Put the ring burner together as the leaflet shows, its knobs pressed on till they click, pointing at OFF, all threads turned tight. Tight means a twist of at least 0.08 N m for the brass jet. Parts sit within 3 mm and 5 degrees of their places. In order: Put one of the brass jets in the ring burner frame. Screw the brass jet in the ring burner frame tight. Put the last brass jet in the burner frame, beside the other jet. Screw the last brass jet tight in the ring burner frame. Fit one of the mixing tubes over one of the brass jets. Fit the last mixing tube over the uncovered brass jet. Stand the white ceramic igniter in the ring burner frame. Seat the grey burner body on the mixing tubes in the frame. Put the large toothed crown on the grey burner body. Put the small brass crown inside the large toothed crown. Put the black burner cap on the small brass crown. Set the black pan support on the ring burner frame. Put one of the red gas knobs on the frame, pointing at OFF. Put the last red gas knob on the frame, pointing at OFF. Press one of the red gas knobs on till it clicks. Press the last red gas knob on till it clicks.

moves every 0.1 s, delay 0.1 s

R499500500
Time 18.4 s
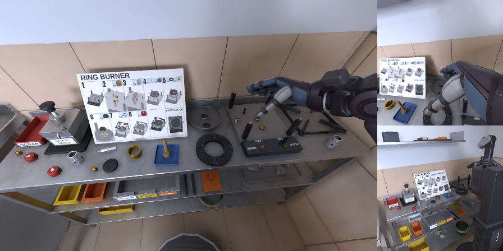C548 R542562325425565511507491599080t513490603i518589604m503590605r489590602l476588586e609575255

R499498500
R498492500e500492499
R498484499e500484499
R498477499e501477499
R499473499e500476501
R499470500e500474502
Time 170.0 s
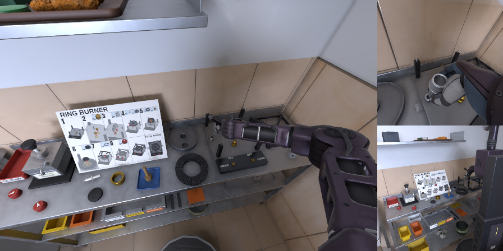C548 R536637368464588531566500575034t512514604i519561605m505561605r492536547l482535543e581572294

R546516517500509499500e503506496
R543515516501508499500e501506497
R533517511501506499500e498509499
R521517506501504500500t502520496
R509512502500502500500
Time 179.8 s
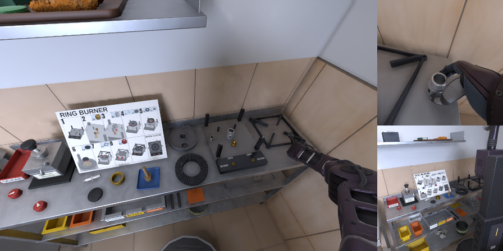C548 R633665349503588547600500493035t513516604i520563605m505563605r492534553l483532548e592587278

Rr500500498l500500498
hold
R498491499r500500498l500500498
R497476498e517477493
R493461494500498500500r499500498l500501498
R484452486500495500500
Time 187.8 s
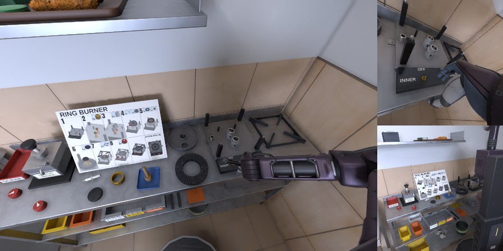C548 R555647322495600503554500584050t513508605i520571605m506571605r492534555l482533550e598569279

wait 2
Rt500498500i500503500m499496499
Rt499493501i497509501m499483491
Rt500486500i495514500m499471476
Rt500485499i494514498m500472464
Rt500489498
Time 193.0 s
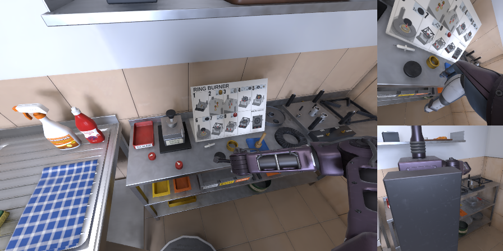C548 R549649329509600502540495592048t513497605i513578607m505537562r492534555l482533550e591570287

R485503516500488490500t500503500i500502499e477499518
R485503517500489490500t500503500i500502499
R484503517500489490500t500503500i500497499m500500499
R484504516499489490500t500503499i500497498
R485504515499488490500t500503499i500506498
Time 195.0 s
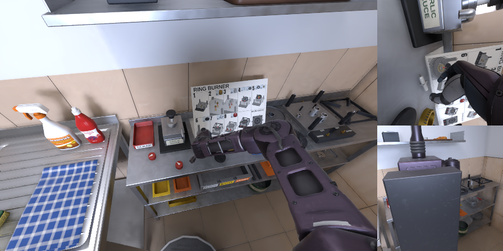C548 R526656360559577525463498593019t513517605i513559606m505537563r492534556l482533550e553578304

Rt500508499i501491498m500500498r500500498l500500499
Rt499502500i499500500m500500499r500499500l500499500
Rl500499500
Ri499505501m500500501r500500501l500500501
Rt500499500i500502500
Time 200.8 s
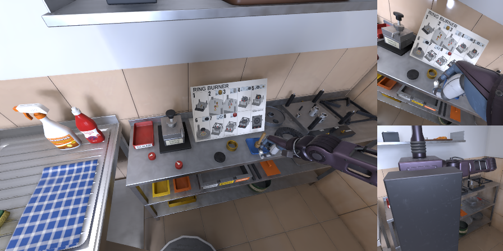C548 R570625326470596498491499600001t513529604i515548605m505538552r492536547l482535543e614559248

Ri500494498r500500501l500499501
Rm500500502
hold
hold
hold
R498500500
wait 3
B501498500
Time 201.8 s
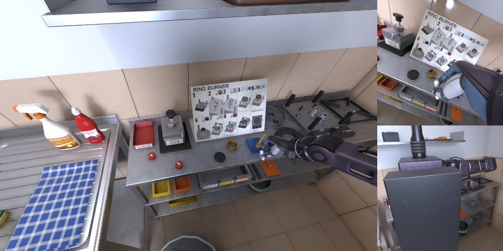C548 R571625325469595498491500600002t514529604i513549606m505538554r492536548l482534544e614559247

B502494502
Rt499506499i501493498 B504488503
R500500500 B506482505
B509476507
B512470509
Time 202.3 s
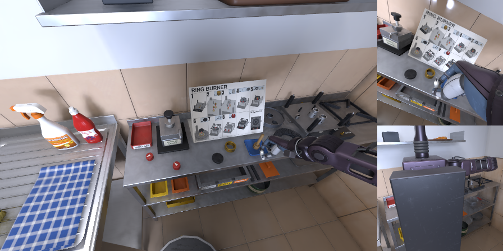C548 R571625325469595498491499600002t513529605i513549606m505538554r492536548l482534544e614559247

B514464511
B515459512
B516454513
B518451514
B520447515
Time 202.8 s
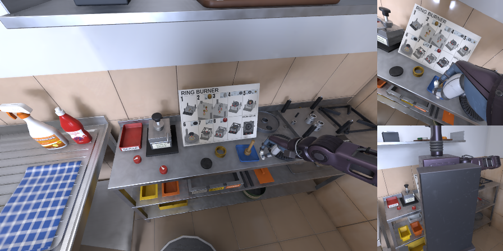C548 R571625325469595498491500600002t513529605i513549606m505538554r492536548l482534544e612559246

B522443517
B522441517
B523439518
B524437518
B524438518
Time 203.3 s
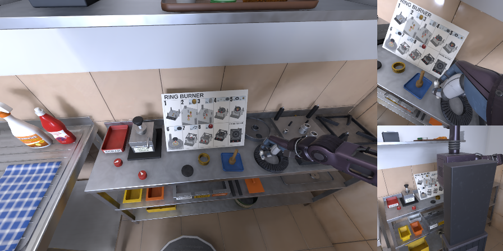C548 R571625325469595498491500600002t513529605i513549606m505538554r492536548l482534544e611559246

B523438518
B523439518
B523439518
B522441517
B521445516
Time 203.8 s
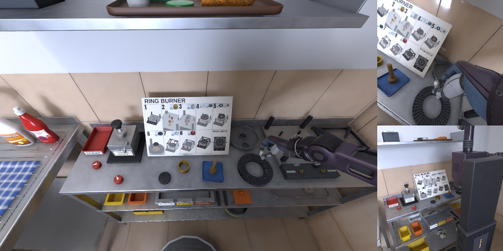C548 R571625325469595498491500600002t513529605i513549606m505538554r492536548l482534544e611559246

B520448515
B518452514
B516455513
B514460512
B513466510
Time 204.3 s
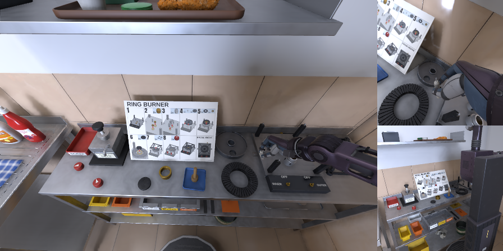C548 R570625325469595498491500600002t513529605i513549606m505538554r492536548l482534544e612559246

B511472508
B508478506
B506483505
B504490503
hold
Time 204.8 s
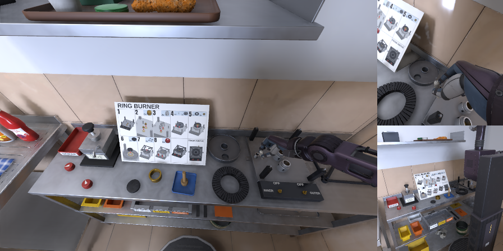C548 R570625325469595498491500600002t513529605i513549606m505538554r492536548l482534544e613559247

hold
hold
hold
hold
hold
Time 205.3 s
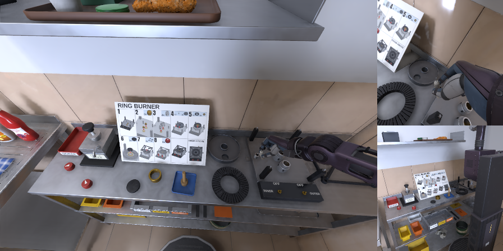C548 R571625325469595498491500600002t513529605i513549606m505538554r492536548l482534544e614559247

hold
hold
R499501501500500501500
R505509509500502506500
R512518518499504513500
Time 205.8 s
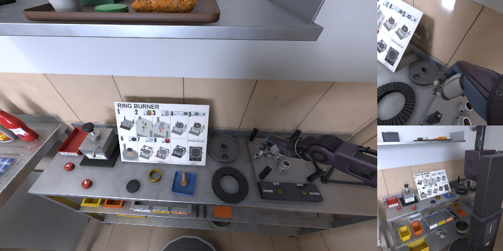C548 R571626326468595498491499600002t513529605i513549606m505538554r492536548l482534544e614559247

R518524524499506517500
R520525527500507518500
R520526528500507518500t500508497i501492497
R520527529500507519500t501510497i502491497
R517527525500506517500t501511496i502489496m500500499r500500499e481548517
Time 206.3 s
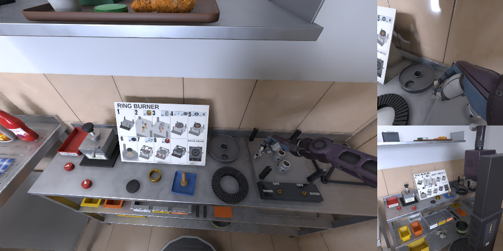C548 R579637337443582500501500600002t513529604i513549605m505538554r492536548l482534544e611567255

R512527518501505513500t501512496i502488496l500501499
R507521509501503508500t502513495i502486495
Rt502514495i502485494m500500499
Rt502513495i502486494
R499499499t501508498i502491497
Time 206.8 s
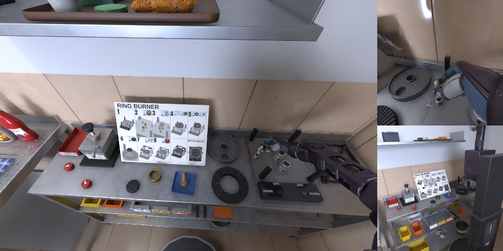C548 R583646344431572504506500600001t513529604i513548605m506538553r492536547l481535543e604584261

Rt501506498i501494498
Rm500500501l501499501
Rr500500501
hold
hold
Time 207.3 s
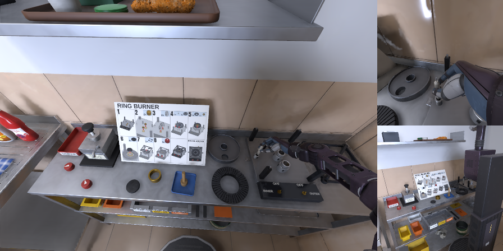C548 R583646344431572505506500600002t513529604i513549605m506538554r492536548l482535543e604584261

hold
R499502499
R499504499499500501500
hold
hold
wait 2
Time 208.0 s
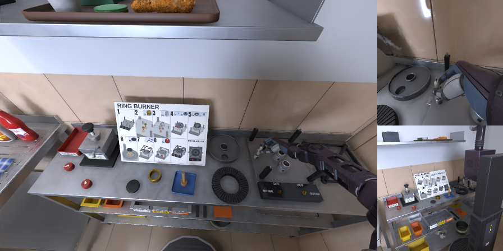C548 R584647344430571504506501600002t513529604i513549605m506538554r492536548l482534544e603584262

hold
R498501500e498506498
R498503500
R498505500
R499504500
R499503500
hold
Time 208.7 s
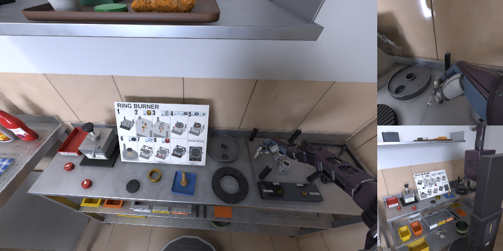C548 R583648344430571504506501600002t513529604i513549605m506538554r492536548l482534544e602587262

R499500499
hold
hold
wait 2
R499503499
R499507499e495510500
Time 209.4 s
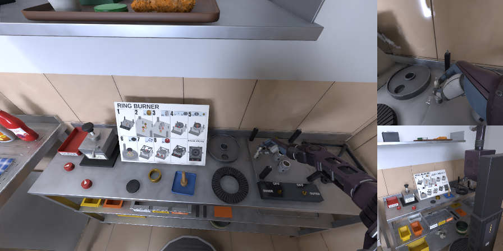C548 R583649344430572504506501600002t513529604i513549605m506538554r492536548l482534544e602587262

R499510499e492514500
R499510499
hold
R499502500
R499500500
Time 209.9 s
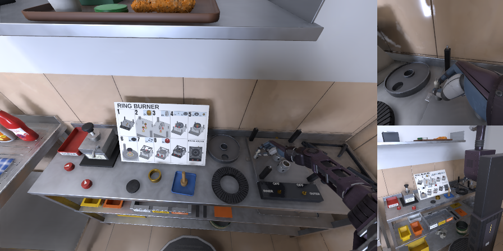C548 R583653344430571504506501600002t513529604i513549605m506538554r492536548l482534544e599591262

hold
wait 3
Rt500503499i500497499
Rt499500500i500499500
R499499499t500498500i500502500
Rt500496500i499504500
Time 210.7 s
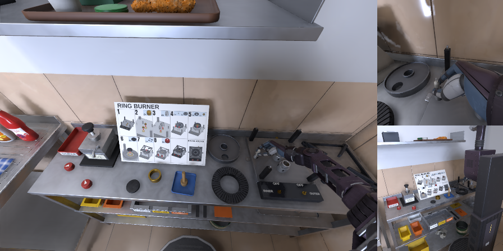C548 R583653344430571504506501600003t513528604i513550606m506538554r492536548l482534544e599591262

Rt500494500i499508500m500500502r500500501l500500501
R499499500m500499504
Rt500497500i500504500m500500504r500497503l500499504
Rm500499505r500498504
Rm500499504r500499502l500500503
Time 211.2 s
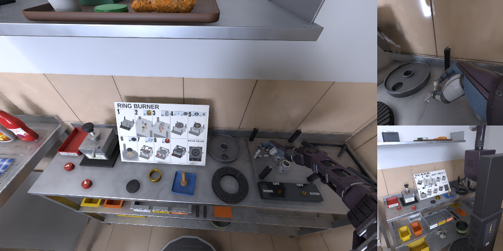C548 R583653344430572504506501600013t513522604i513557606m506537558r492534551l482534546e599591262

Rr500500502l500500501
Rm500500502r500500502l500500501e498504497
R499498499l500500501
R499493499r500500502
R499483499
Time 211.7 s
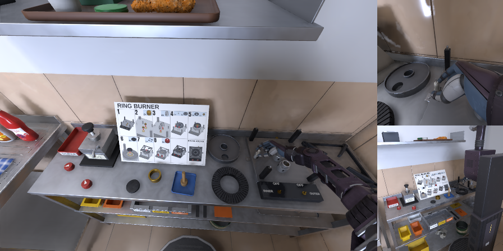C548 R583653344430571504506501600012t513522604i513557606m506536562r492534554l482534549e599592262

R499476499l501499501
R499474499r500500501
R499480500
R499489500
hold
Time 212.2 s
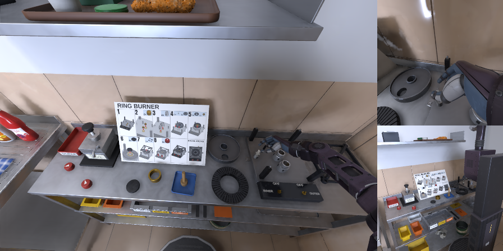C548 R583644344430572504506501600012t513522604i513557606m506536562r492534556l482533550e603587259

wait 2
Rt500497501i500504501
Rt499487502i499515501
Rt500476501i500525500
Rt500473498i500526497
Rt501480497i501517497
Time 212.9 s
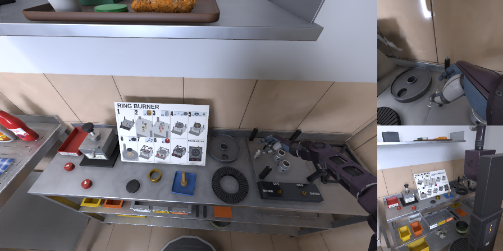C548 R583643344430572504506501600024t512514606i512567607m506536562r492534556l482533550e603587259

hold
Rt500495499
hold
hold
R489490504495500495500t500501500i500499500
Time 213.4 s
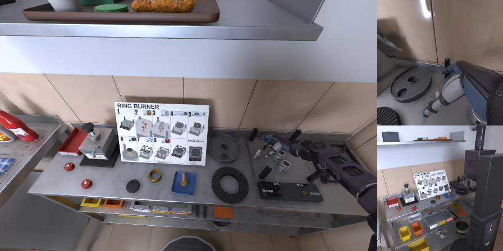C548 R583643344430571504506501600060t512489603i513588604m506536562r492534556l482533550e603587259

R480481507490499490500t500506502i500494502r500500499
R474474510486498486500t500503501i500498501r500501500
R473474510485498484500t500504501i500497501
R473476511486498484500e495470528
R472479511487498483500t500504500i500496500
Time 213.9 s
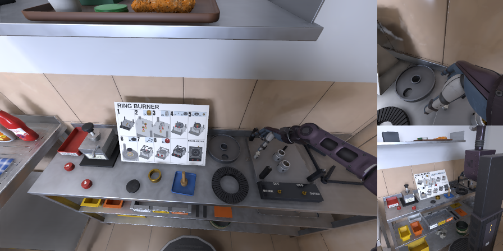C548 R575635347444582489505517598053t513494605i513584606m506536562r492534556l482533550e605576265

R471484512488498482500t500504501
R469490512490500481500t500501500i500500499r500499500
R469498511493503480500t500503496i500502497
R469505510496505480500t500502496i500503497
R471515509500508481500t500504494
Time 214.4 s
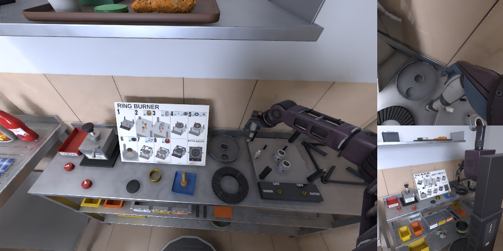C548 R562631352470592474513531594046t513499604i513579606m506536562r492534556l482533550e598567279

R472524508504510482500t500504494i500497494
R474533507507511484500t500505494i500495494
R475538506510512485500t500505494i500496494
R478542505512513488500i500496494e472524515
R481543504514513490500t500502499i500498500
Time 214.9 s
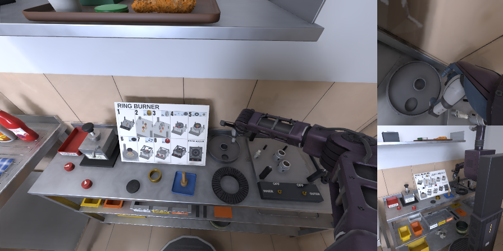C548 R551645356493599485536517592037t513506595i513575598m506536562r492533556l482533550e586572290

R485539502512510493500t500505499i500495500m500500499r500501499l500500499
R489533501509507496500t500501500i500499500m499500500r500501500l500501500
R494520500505504498500t500504500i500495498m500500499r500500499l500500499
Rt500506500i500493498m500500497r500500497l500500498
Rt500508499i500491498
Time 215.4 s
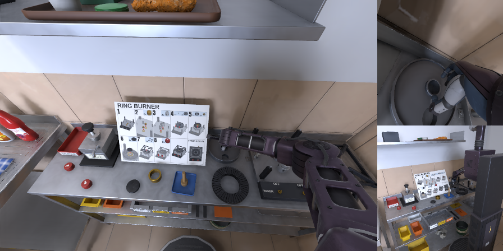C548 R546660358500600500548500588030t513510594i513569596m505537561r492534555l482533549e576583293

Ri501494499m500500497l501500498
Rt500494498i500506497m500500503r500500503l500500502
Rt500494498i499507497r500500502l500500501
Rt500492499i499507498l500500502
Rr500500501l500500501
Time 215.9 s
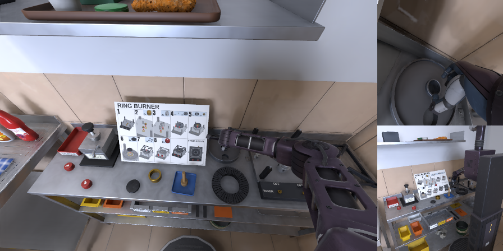C548 R546660358500600500548500588029t513511592i513568592m505536562r492534554l482533549e575584293

hold
hold
R500508499
R500515499
R500520499
R499517500
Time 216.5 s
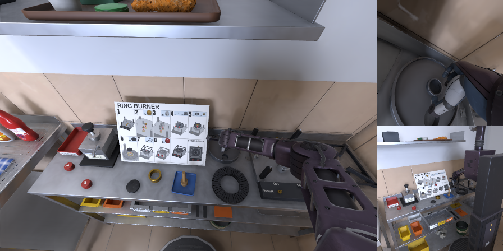C548 R546662358500600500548500588033t513508592i513570592m505537562r492534555l482533550e574585293

R499511499
R499504500
hold
Rt501505499i501495499
hold
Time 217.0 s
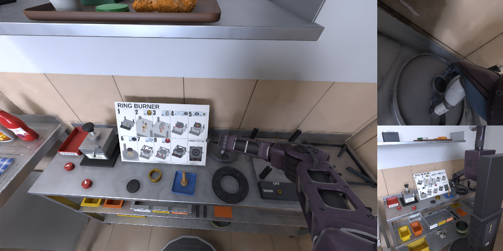C548 R546666359500600500548500588033t513508591i513570592m505537562r492534555l482533550e573588293

hold
Rt501506500i500501500
Rt500505500
hold
R499501499t500510498i501487497m500500499r500500499l500500499
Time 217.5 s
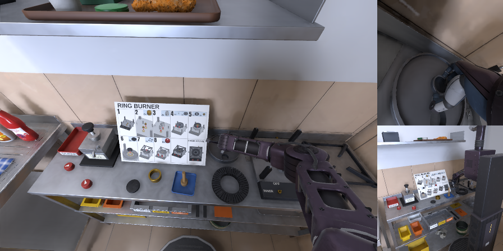C548 R546667359500600500548500588025t513514591i513567591m505537562r492534555l482533550e572588293

Rt502521493i504476490m500500497r500500497l500500498
Rt504530487i507470483l501500498
R499501499500499500500i506471484m500500497l501500498
Rt504531486m500500497r500500498l501501498
Rr500500498l500500498
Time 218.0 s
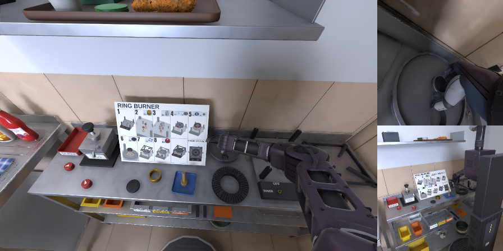C548 R546667359500600500548500588022t514516590i513566590m505537559r492534553l483533548e572588293

Ri506470483m500500497r499500498l500500498
Rr499500498l500500498
hold
R499501500m500500498r500501498l500501498
R499499500
R499495499
R499491498m500501499r500501499l500501499
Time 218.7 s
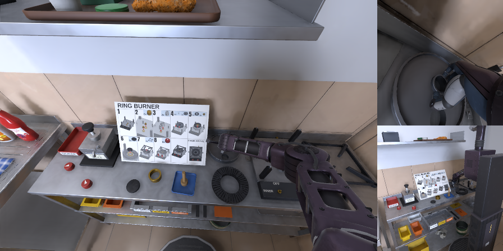C548 R546667359500600500548500588022t514517591i514566591m505537554r492534549l482534544e573588293

R499487497
R498482496e508488501
R498478496
R498476496
R499483497
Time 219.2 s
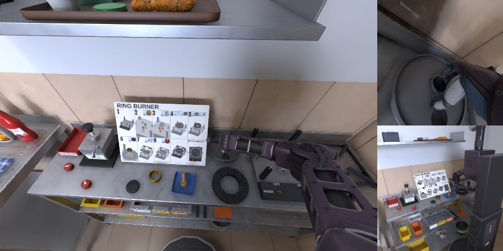C548 R546664357500600499548501588022t514517592i515566591m505538553r492535548l482535543e575585292

Rt504531481i506468481r500501499
hold
hold
R504493492t503519489i503483493
R509486487499500500500t503516495i502486498
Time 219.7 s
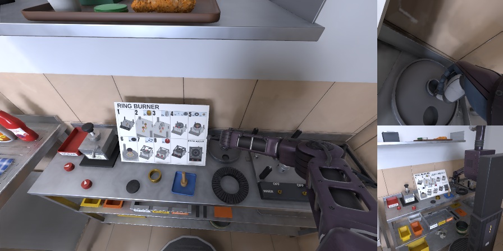C548 R546659357500600500548500588000t515535583i517546583m505538553r492536547l482535543e577583292

R512481485498500501500t499489507i498503509m500499509r500498509l501498507
R507486490t499491505i499501506
Rt500493503i500499504
Rt500500501i500497501
Ri500500499l500500501
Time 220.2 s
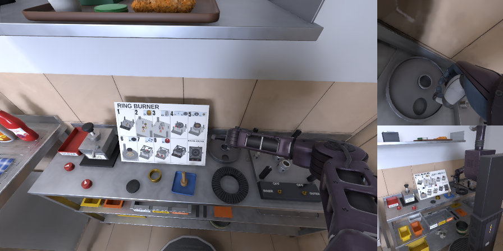C548 R549653353499600499548502588000t514529590i516546591m506536561r492534555l482533549e583579290

R499500500i499504500
R499501501i499505500
R498501501t500498500i499505500
R497502502
R497502502t500495500i500505500
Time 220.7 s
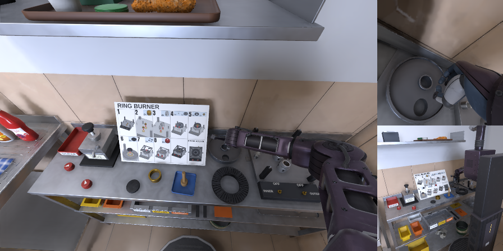C548 R549654353499600498548502588000t515530590i515549592m506537562r492534556l482533550e583580290

R497502502501500500500t500498500i500502500
R497501502t499495500i499505500
R497501502t500498500i500502500
R497501502t499494500i499506500
R497502502500500499500t500497500i500503500
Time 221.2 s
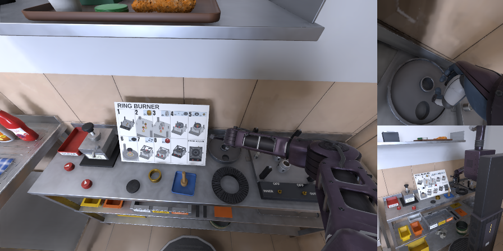C548 R549654354499600499548501588007t514525590i515554591m506537562r492534556l482533550e581581291

R497502502t499493501i499506500
R497502502t500497500i500502500
R497501502t499494500i499506500
R497501502501500500500t500498500i500502500
R498501502t499494500i499506500
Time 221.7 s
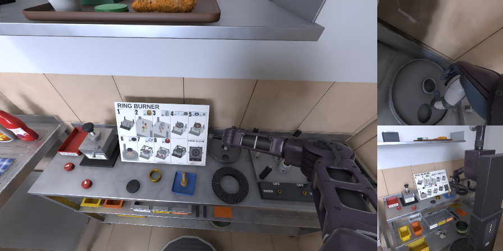C548 R548656356500600499548501588018t514518591i514561592m506537562r492534556l482533550e579581291

R498502502t500497500i500502500
R497502502t498494500i499506500
R497502502t500498500i500502500
R497505502t500495501i499505501
R498509501
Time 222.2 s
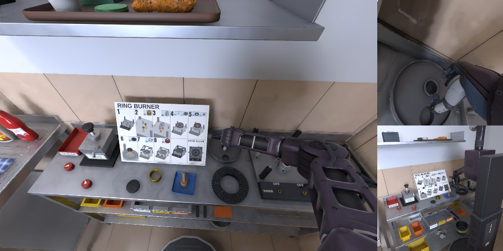C548 R547657357500600500548501588028t512511591i513567592m506537562r492534556l482533550e578582292

R498508500500501499500
R499504499
hold
hold
hold
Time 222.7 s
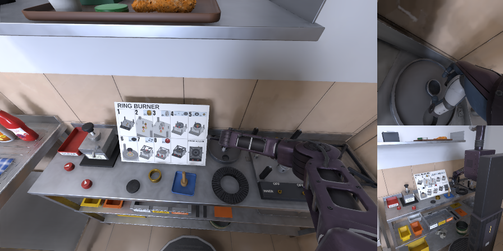C548 R547660358500600500548500587033t513508592i513570593m506537562r492534556l482533550e576584292

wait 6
R499507500501500500500
R500515500
R500520499
R500517499
R499510499
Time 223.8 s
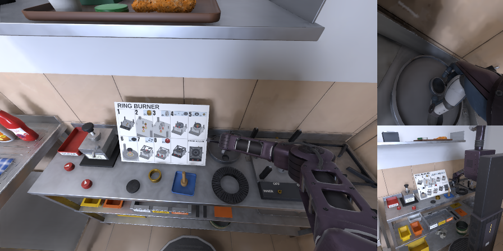C548 R547665358500600500548500587033t513508592i513570593m506537562r492534556l482533550e574587292

R499504499
hold
R499502499t500504499i501495499
Rt501505499
hold
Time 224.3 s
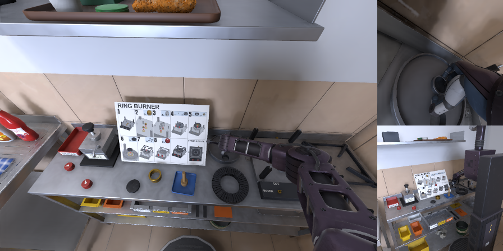C548 R547667358500600501548499587032t513509591i513570592m506537562r492534556l482533550e573588292

Rt501506500i500499500
hold
Rt500501500
Rt500511497i502487496m500500499r500500498l500500499
Rt502523492i505475489m500500497l500500498
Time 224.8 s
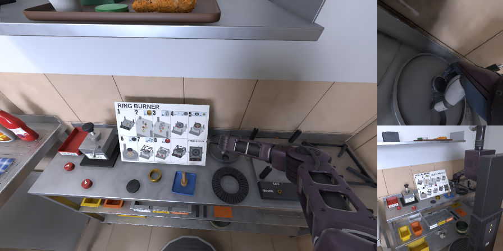C548 R547667358500600501548499587025t513514591i513567591m506537562r492534556l482533550e573589292

Rt504531487i507470483r500500497
Ri505471484m500500497l501500498
Rt503531485i505470482m500500497r500500498l501500498
Rr500500498
Rm500500497r500500498l500500498
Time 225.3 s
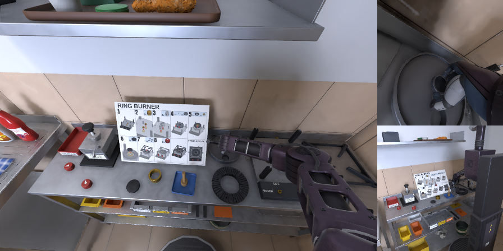C548 R547667358500600500549500587022t513517591i513566591m506537557r492534552l483533547e573589292

hold
Rm500500498r500500498l500500498
Rm500500498r500500498
R500498499
R499495499t504529485m500501498r500501498l500501499
R499491499
R499488498e505491502
